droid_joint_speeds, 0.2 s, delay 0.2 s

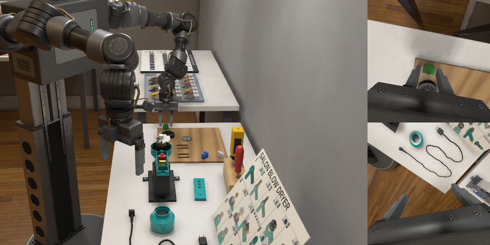R joints 110 20 -138 51 -69 39 -147, 670 -369 349, 0 0 -100, 100 -5 0, 110. L joints 63 69 -121 123 -42 -36 76, 243 410 40, 0 0 -100, 81 58 0, 38. Torso joints 852. Base. Camera 1304 -1054 900, -50 76 -43, 83 56 2

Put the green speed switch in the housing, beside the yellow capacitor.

[0.00, 0.00, 0.00, 0.00, 0.00, 0.00, 0.00, 0.00, 0.00, -0.01, 0.00, 0.00, -0.01, 0.00, 0.01, 0.69, 0.000, 0.000, 0.000, 0.00]
